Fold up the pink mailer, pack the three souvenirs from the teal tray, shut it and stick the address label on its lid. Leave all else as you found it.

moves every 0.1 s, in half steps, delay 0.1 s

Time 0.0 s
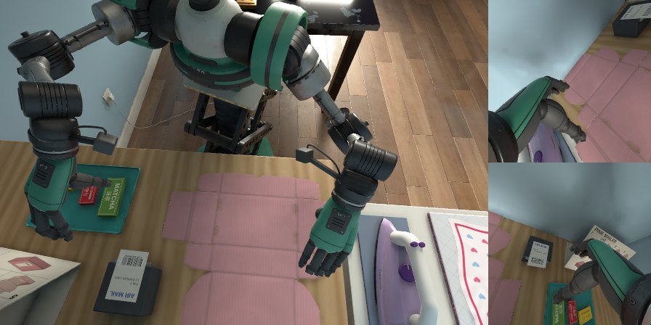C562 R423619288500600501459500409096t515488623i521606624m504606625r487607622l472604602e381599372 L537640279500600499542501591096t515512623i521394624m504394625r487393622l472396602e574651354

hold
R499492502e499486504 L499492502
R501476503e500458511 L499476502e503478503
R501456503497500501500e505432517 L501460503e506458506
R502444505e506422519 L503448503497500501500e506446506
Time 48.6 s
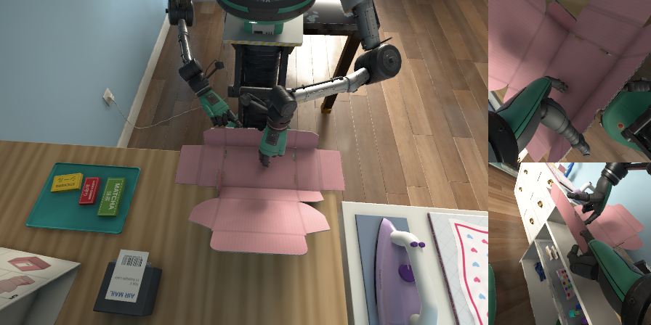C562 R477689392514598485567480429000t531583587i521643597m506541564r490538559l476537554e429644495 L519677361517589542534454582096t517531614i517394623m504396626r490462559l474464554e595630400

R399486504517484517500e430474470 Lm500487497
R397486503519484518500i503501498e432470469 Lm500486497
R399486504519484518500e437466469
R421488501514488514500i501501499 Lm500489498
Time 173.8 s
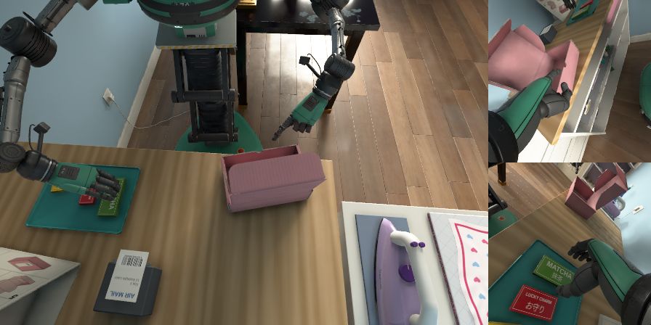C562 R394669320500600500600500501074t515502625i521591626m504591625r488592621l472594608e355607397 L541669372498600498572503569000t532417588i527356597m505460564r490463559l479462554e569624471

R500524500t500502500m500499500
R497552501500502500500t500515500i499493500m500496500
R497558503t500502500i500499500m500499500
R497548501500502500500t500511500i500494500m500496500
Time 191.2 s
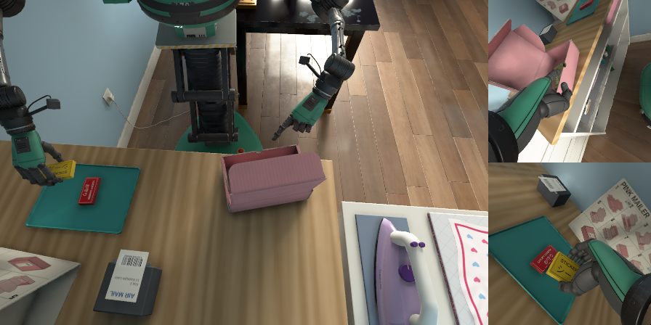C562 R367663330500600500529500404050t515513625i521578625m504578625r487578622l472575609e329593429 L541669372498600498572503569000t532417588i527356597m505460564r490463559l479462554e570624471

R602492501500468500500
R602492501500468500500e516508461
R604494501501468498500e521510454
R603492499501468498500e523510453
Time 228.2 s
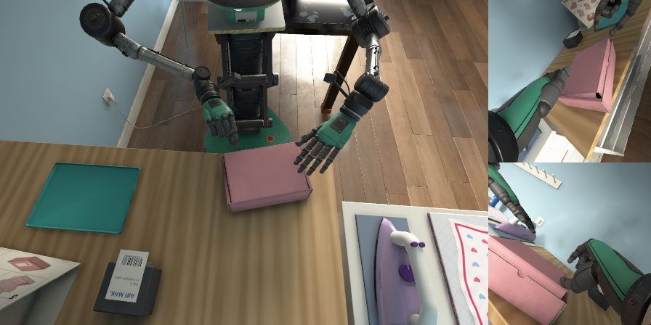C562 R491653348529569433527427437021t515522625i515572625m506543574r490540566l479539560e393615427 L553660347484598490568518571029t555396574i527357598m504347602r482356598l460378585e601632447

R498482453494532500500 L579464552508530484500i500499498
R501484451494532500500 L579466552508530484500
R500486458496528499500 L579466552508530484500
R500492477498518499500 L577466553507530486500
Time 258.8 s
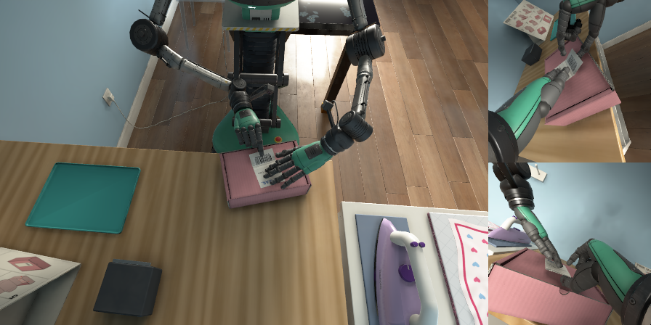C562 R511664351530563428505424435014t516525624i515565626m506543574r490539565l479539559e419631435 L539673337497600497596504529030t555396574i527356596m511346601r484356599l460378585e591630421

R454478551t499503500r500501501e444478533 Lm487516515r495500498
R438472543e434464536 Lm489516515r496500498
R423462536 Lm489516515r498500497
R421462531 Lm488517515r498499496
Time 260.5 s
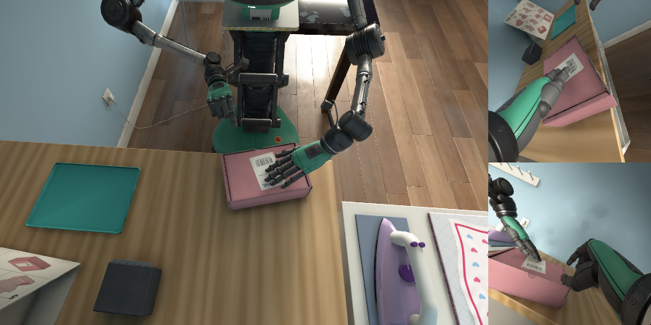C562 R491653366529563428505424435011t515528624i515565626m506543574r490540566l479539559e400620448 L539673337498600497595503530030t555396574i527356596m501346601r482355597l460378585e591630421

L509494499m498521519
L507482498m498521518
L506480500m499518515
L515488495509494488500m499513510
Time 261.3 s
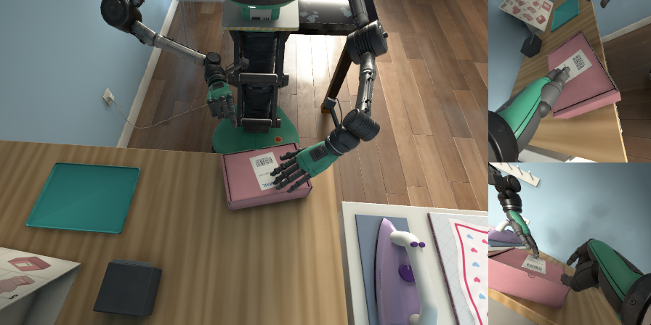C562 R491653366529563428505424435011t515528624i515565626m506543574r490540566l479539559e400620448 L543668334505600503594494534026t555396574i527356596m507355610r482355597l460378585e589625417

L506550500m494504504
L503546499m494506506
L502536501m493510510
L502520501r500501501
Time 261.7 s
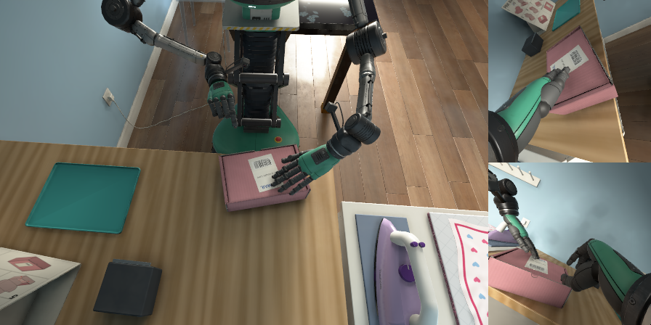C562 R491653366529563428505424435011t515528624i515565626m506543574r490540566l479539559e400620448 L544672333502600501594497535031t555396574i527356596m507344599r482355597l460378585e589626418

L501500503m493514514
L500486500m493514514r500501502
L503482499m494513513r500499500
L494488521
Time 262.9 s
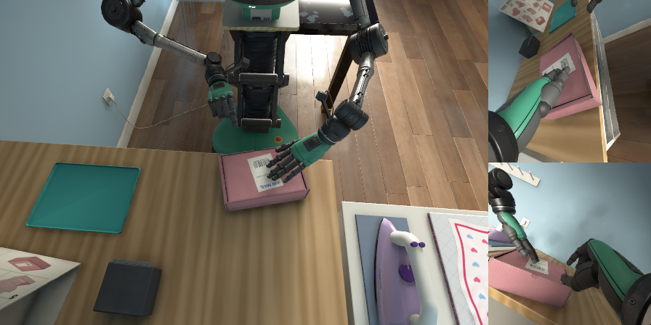C562 R492653366529563429505424435011t515528624i515565626m506543574r490540566l479539559e400620448 L541672343503600501593497538031t555396574i527356596m496344597r482353595l460378585e595632425

L495498507m512511513
L496484505m511511512r500501501
L498480506m509512512r500501501
L495486515m506510510
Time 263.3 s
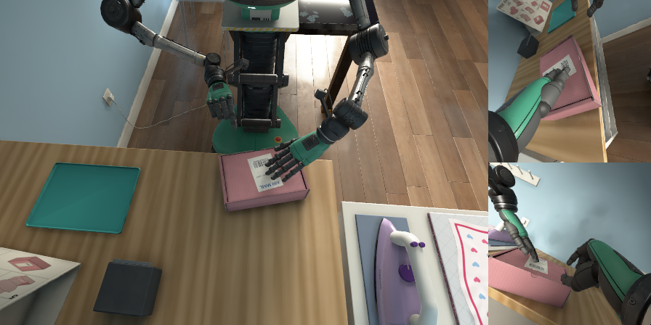C562 R491654365529564429505424435011t515528624i515565626m506543574r490540566l479539559e399620448 L539669344506600504593493537028t555396574i527356596m507350605r482354597l460378585e594631424

L486498533
L485514537
L492530523m501502502
L498540510m501502502
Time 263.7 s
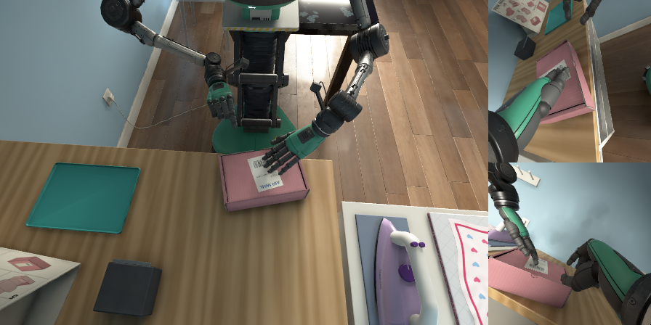C562 R491653365529563429505424435011t515528624i515565626m506543574r490540566l479539559e400620448 L537669349507600503593493537028t555396574i527356596m506350606r482355597l460378585e596633426

L498546506
L499542504m501505505
hold
L499516504i500501501m499510511
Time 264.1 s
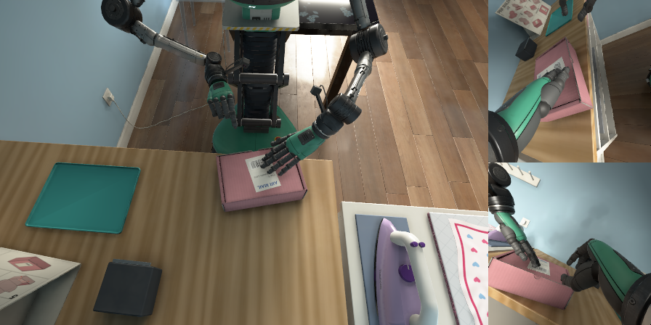C562 R491653366529563428505424435011t515528624i515565626m506543574r490540566l479539559e400620448 L537672349503600501593497537032t555396574i527356596m507343597r482353595l460378585e596634428

L499496504m499510511r500502502
L499484502m499510511
L499480502m500510511r501501502
L495484513m500509510r501500500
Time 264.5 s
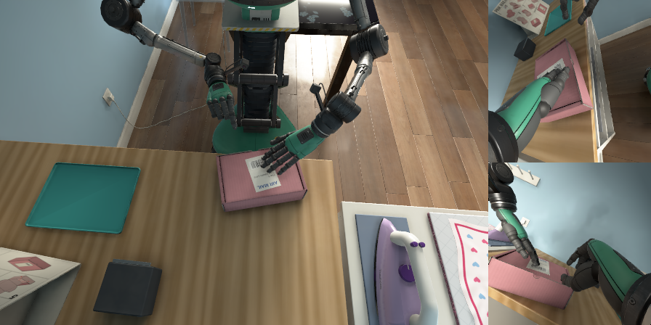C562 R491654365529564429505424435011t515528624i515565626m506543574r490540566l479539559e400620448 L537669349507600504593492536029t555396574i527357597m505349604r482355597l460378585e596633426

L486496533m500507507
L485512535r500501500
L492528523m501502502r500501500
L497538509m503503503r499497496
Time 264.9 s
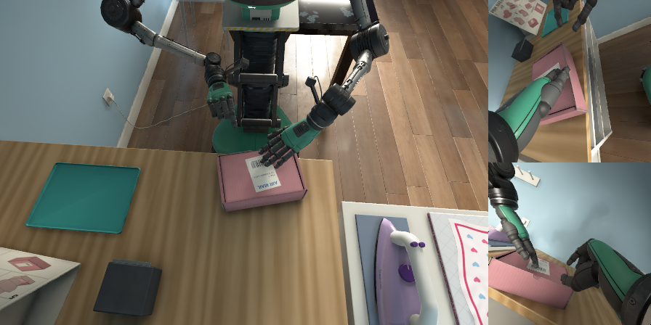C562 R491653365529563429505424435011t515528624i515565626m506543574r490540566l479539559e400620448 L535669354507600503593492537028t555396574i527357597m501349605r483359602l460378585e597634429

L499544504m505503504
L499542504m505504505
Lr499498496
L499528504m504507508
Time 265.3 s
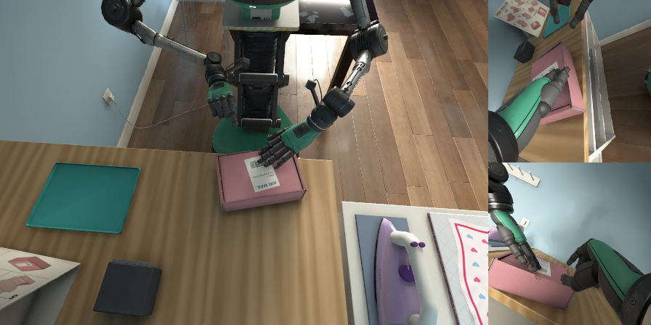C562 R491653366529563428505424435011t515528624i515565626m506543574r490540566l479539559e400620448 L535672354504600501593496537031t555396574i527357597m503343598r483355597l460378585e597636431

Lm504508509r498500498
Lm505508510r498500498
L499524504m505510512r498503502
Lm505512513r498504502
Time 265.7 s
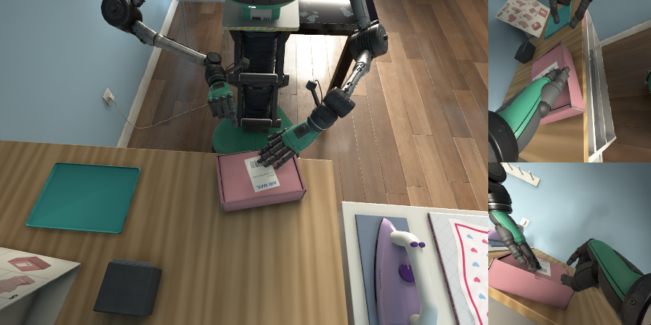C562 R491653366529563429505424435011t515528624i515565626m506543574r490540566l479539559e400620448 L535673354503600500593497537032t555396574i527357597m504342597r483354597l460378585e598636432

R497488497t500495500i500505500 L499522504m505513513r498501498
R497464497t500489500i500511500 L499516504m505513513r497502499
R489450494t500485500i500516500 L499510504r497501498
R475452493t500483500i500517500e478464507 L499506504m505512513
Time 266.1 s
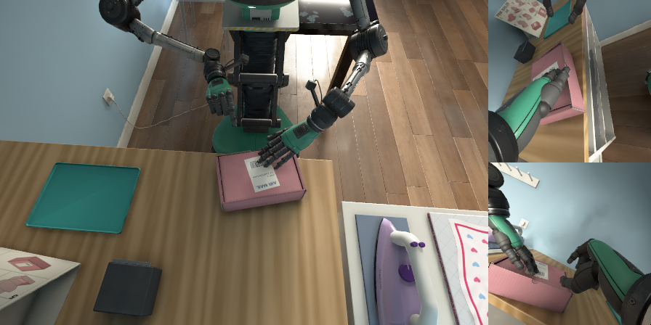C562 R490647365529564429505424435026t515518624i515576626m506543574r490540566l479539559e398617448 L534672354504600502593496537031t555396574i527357597m504344598r481356595l460378585e598636431

R453460489t500482500i500517500 L501502504m505512513r501500501
R432468488t500482500i500517500 L501500504m504512513r502500503
R418474485t500482499i500517498 L501500504m504513513
R414474484t500487498i500512497 L501500504m504513513r501502504
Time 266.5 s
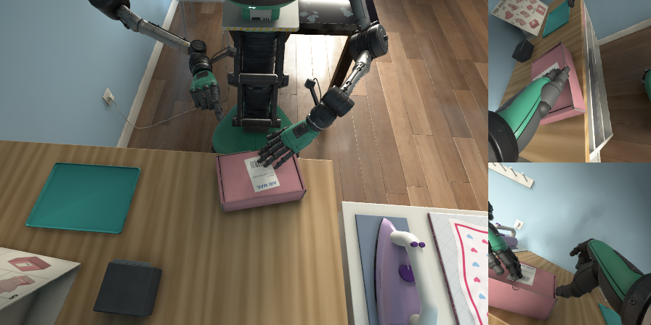C562 R477640363529564429505425435061t515495625i515599626m506543574r490540566l479539559e390607455 L534670354506600503593493537030t555396574i527357597m504346601r482356597l460378585e597635429

R414476484i500507498 L502498505m504513512r500500501
R414476484t500497499 L503498503
R434482489 L503498503r500499499
R468490495 L503498503
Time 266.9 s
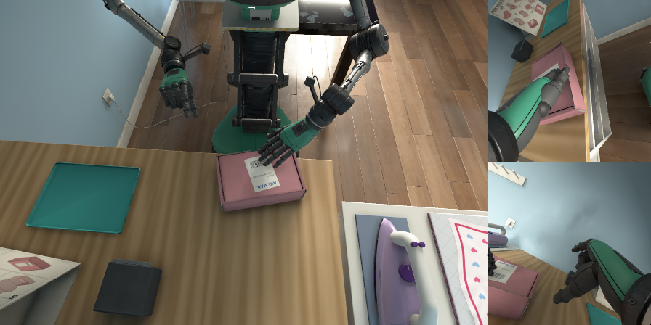C562 R460635360530564429505425435072t515488623i515606623m506543574r490540566l479539559e385598465 L534669355507600504593492536027t555396574i527357597m507351606r482356598l460378585e597634429

R492498497 L504498501m501508507
L502496501m500506506
L502496501m499505505
L502496501m498504504
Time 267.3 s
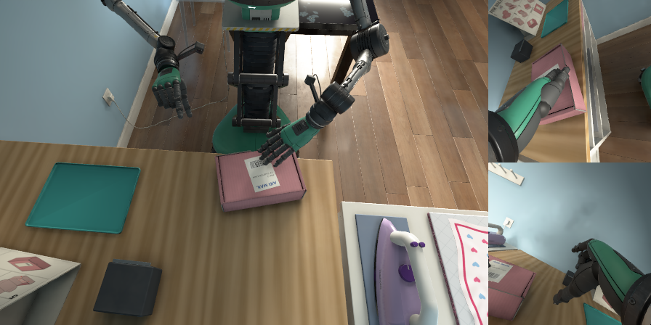C562 R459635359529564429505424435072t515488623i515606624m506543574r490540566l479539559e385598466 L534668355508600505593491536026t555396574i527357597m507354610r482355598l460378585e597634428

L502494501m498500500
L502492501m498499499
L501488498m498497497
L501484498m499494494
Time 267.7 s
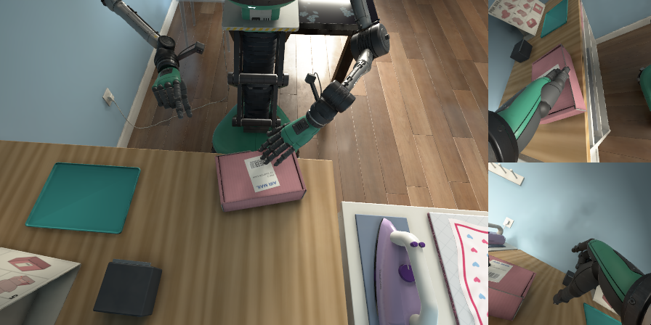C562 R459635359529564429505424435072t515488623i515606624m506543574r490540566l479539559e385598466 L535666355509599505593490536026t555396574i527357597m505353609r482355598l460378585e597633428

L503472503m499494493
L514456509m500495495e520484497
L533452520
L559460536
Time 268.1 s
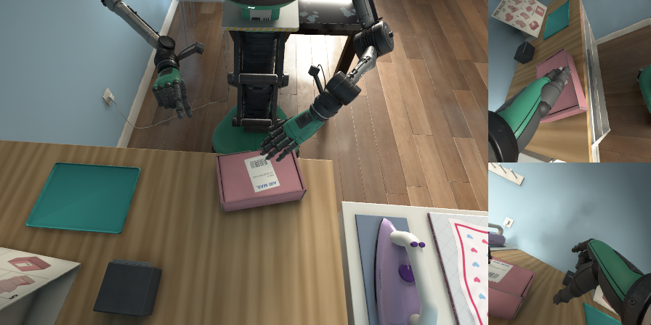C562 R459635359529564429505425435072t515488623i515606624m506543574r490540566l479539559e385598466 L537659356509599505593490536030t555396574i527357597m504347602r482355598l460378585e599631427

L577468547
L585472552
L587474553502500501500
L587474553
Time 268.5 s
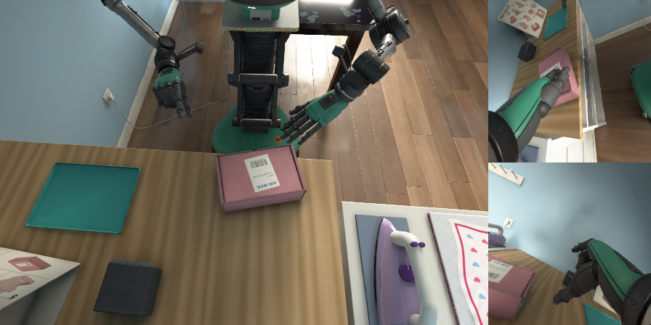C562 R459635359529564429505424435072t515488623i515606624m506543574r490540566l479539559e385598466 L553653366509600504593490536030t555396574i527357597m505346602r482355598l460378585e612628436

L568480542
L533490520
hold
hold
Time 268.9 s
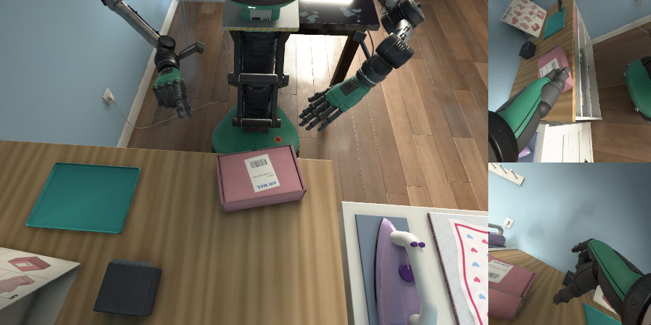C562 R459635359529564429505424435072t515488623i515606624m506543574r490540566l479539559e385598466 L564649373509600505593490536030t555396574i527357597m505346602r482355598l460378585e622624446

hold
L502500501
hold
R503498503
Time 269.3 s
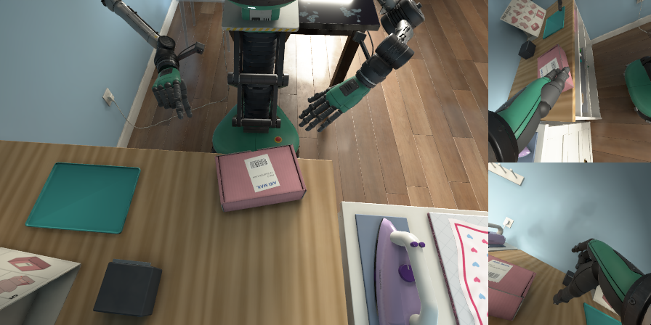C562 R459635359529564429505424435072t515488623i515606624m506543574r490540566l479539559e385598466 L564649373509599505593490536030t555396574i527357597m505346602r482355598l460378585e622624446

R502498505
hold
hold
hold
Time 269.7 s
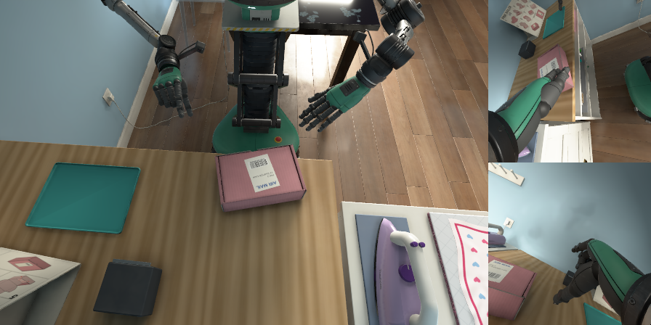C562 R459635360529564429505424435072t515488623i515606624m506543574r490540566l479539559e385598466 L564649373509599505593490536030t555396574i527357597m505346602r482355598l460378585e622624446

hold
hold
hold
hold
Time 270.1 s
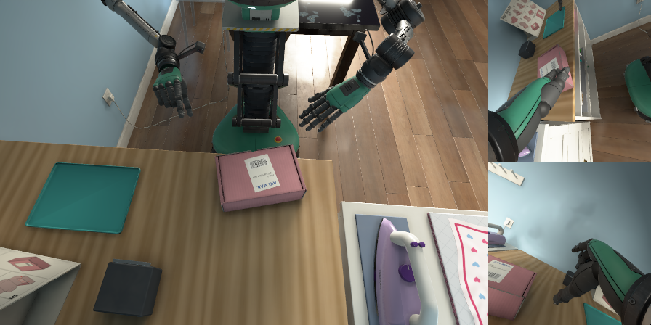C562 R459635360529564429505424435072t515488623i515606624m506543574r490540566l479539559e385598466 L564649373509599505593490536030t555396574i527357597m505346602r482355598l460378585e622624446

R500498500
hold
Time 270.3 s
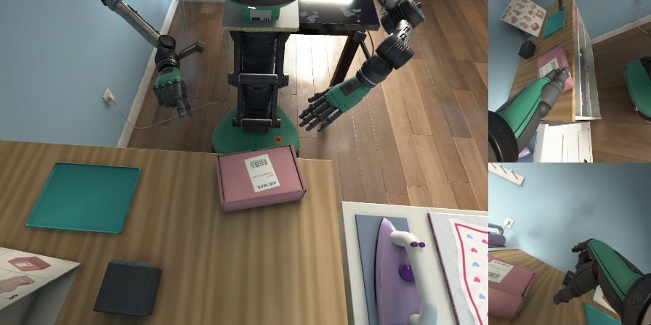C562 R459635360529564429505425435072t515488623i515606624m506543574r490540566l479539559e385598466 L564649373509599505593490536030t555396574i527357597m505346602r482355598l460378585e622624446

hold
hold
R500500500
hold
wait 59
done
